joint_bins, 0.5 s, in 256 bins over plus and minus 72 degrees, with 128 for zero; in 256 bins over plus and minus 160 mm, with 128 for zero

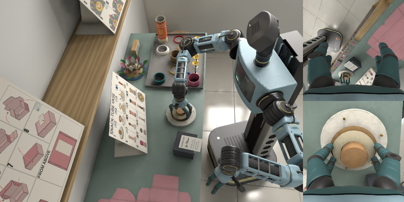R joints 64 35 -79 107 -112 91 111, 422 -91 42, 0 1 -100, -74 67 0, 91, tips 19 -53 132, 19 54 132, -19 54 131, -19 -54 132. L joints 116 88 -88 108 -80 115 39, 369 430 297, 0 0 -100, 96 28 0, 112, tips 19 66 131, 19 -66 131, -19 -66 131, -19 66 131. Torso joints 657. Base. Camera 579 726 1362, 0 -58 -81, -97 19 -14

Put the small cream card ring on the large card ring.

128 128 128 128 128 128 128 255 128 117 127 128 141 127 128 140 127 128 116 127 128 128 128 128 128 128 128 255 128 128 128 128 128 128 128 128 128 128 128 128 128 128 128 128
